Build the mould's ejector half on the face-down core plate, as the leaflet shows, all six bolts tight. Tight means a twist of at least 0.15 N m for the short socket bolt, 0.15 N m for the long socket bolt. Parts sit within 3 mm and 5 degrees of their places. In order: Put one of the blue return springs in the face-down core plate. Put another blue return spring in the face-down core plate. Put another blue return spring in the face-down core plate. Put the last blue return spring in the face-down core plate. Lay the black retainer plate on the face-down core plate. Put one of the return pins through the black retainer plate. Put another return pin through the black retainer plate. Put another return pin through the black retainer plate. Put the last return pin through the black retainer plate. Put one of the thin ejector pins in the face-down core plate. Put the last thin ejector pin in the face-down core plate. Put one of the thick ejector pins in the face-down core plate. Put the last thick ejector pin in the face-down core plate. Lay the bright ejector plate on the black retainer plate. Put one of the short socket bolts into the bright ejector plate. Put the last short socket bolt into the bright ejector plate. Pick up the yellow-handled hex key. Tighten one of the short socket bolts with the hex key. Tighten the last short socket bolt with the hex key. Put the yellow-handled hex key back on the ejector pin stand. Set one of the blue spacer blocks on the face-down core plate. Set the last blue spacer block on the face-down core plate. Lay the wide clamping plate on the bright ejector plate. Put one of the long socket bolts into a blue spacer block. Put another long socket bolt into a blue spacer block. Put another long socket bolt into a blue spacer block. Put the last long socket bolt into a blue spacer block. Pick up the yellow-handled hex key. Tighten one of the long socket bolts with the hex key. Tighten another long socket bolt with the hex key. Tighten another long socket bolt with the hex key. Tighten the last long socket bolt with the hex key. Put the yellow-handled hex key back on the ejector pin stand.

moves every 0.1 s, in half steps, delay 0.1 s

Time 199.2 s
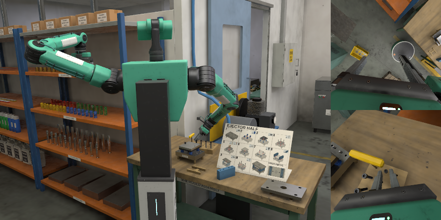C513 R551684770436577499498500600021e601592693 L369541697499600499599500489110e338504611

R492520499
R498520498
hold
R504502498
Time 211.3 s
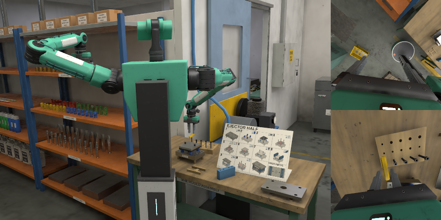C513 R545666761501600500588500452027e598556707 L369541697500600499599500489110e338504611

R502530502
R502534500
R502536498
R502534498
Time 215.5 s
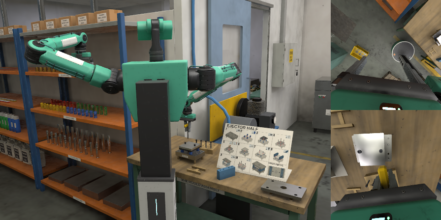C513 R535654735500600500411500545015e605546703 L369541697499600499599500489110e338504611

R491484471500404500500e491476505
R493484471500406500500e500484500
R492486469498408500500e513510492
R493486473500414500500
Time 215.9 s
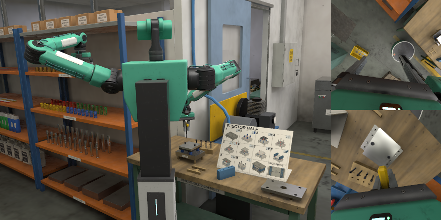C513 R532650728500600500406500467015e606543703 L369541697500600499599500489110e338504611

R495488474500422500500
R493486477500430500500
R494490481500438500500
R496498484500450500500
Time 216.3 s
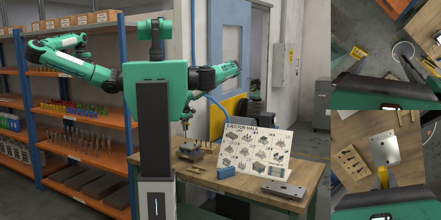C513 R531648724500600500432500427015e606542703 L369541697499600499599500489110e338504611

R499506488500464500500
R499514490500478500500
R501516494
R502512498500498500500
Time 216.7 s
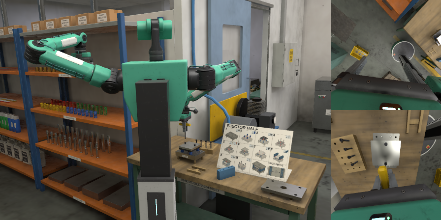C513 R530650722501600500451500413015e605542703 L369541697499600499599500489110e338504611

R500506498
hold
hold
hold
hold
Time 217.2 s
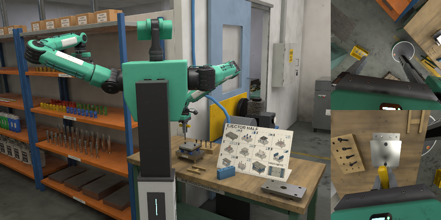C513 R530652722501600500452500413015e604543704 L369541697499600499599500489110e338504611

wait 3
R502500498500512500500
R502502498500526500500e502504500
R502504498500540502500
R502504500500550502500
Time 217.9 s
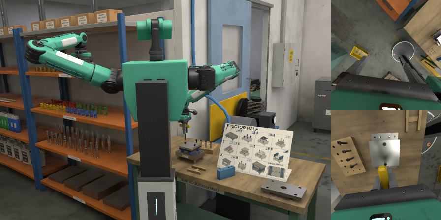C513 R530652722501600499440500420015e605545704 L369541697499600499599500489110e338504611

R502506500500558500500
R502506498500560500500e500512500
R502506498500556500500
R502504498500548500500
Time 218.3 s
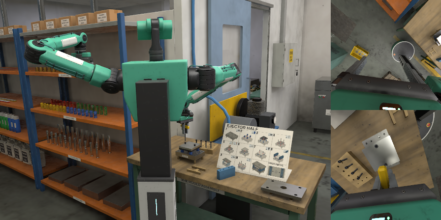C513 R530654723500600500412500452015e605548703 L369541697499600499599500489110e338504611

R502502498500536500500
R502500498500526500500
R502500498500514500500
hold
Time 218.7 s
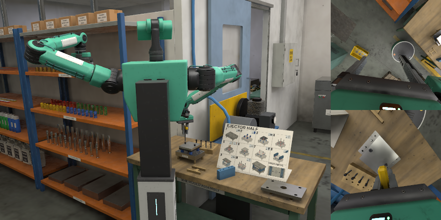C513 R530654723500600499403500476015e606549703 L369541697499600499599500489110e338504611

hold
R502500498
R502502498
R502504498
R502504498
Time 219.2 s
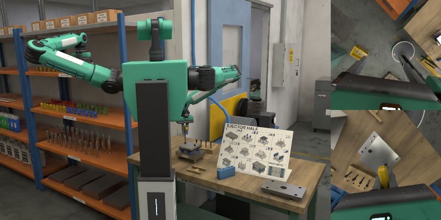C513 R530655723500600499403500476015e606550703 L369541697499600499599500489110e338504611

R502506498
R502508498502504500500
R502504498502516500500
R502500498500536500500
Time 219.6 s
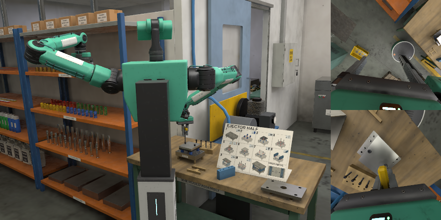C513 R530657723500600500403500477015e605551703 L369541697499600499599500489110e338504611

R502498498500568502500
R502498498500596500500e509516493
R502498498500610500500
R500498498500614500500
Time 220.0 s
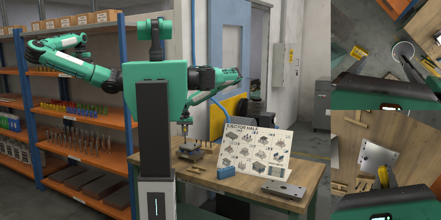C513 R530657723500600500406500535015e608555701 L369541697499600499599500489110e338504611

R500498498502614500500
R502498500500614500500e507524491
R502498500500614502500
R502498500500614502500
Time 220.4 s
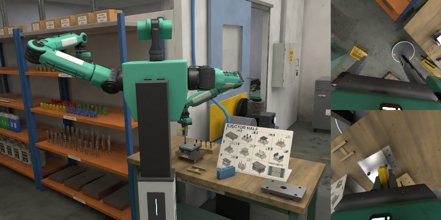C513 R530657723500600500466500594015e610561699 L369541697500600499599500489110e338504611

R502498500502612500500
R502498500502612500500e503524492
R502498500500612500500
R502498500500612500500
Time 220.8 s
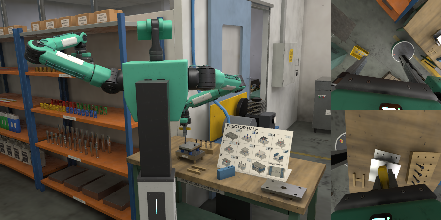C513 R530657723500600500539500592015e611565697 L369541697499600499599500489110e338504611

R502498500502612500500
R502498498502612500500e505522489
R502498498502612502500
R502498498500612502500
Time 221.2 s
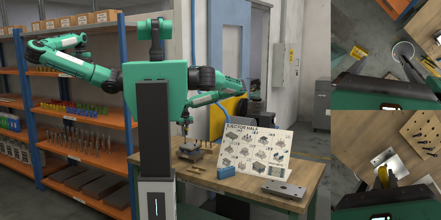C513 R530657723501600500598499521015e613573693 L369541697499600499599500489110e338504611

R502498498500612500500
R502498498500612500500e503526488
R502498498500614500500
R502498498500614500500
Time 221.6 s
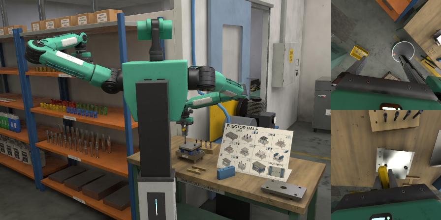C513 R530657723501600500586499449015e614578691 L369541697500600499599500489110e338504611

R502500498500614502500e500526486
R502500498500606502500
R502500498500566500500
hold
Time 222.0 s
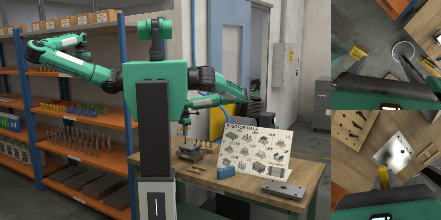C513 R530657723500600499520499402015e614583687 L369541697499600499599500489110e338504611

hold
R502498498502500500500
hold
hold
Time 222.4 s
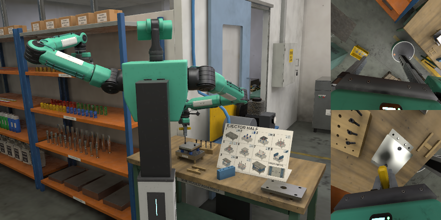C513 R530657723501600500510499400015e614584687 L369541697499600499599500489110e338504611

R502496498500486502500
R502492498502474500500
R502490498502478500500
R502490498500480500500
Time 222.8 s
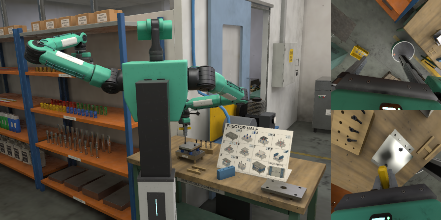C513 R530656723500600500519500402015e614584687 L369541697499600499599500489110e338504611

R502492498500448500500
R502494498500408500500e496472517
R500496498500388500500
R500498500500386500500
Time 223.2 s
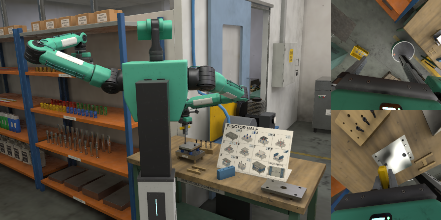C513 R530655723501600500557500418015e614580689 L369541697499600499599500489110e338504611

R500498500500388500500e496470517
R502498498500386500500
R502498496500386502500
R500498496500384502500e496470515
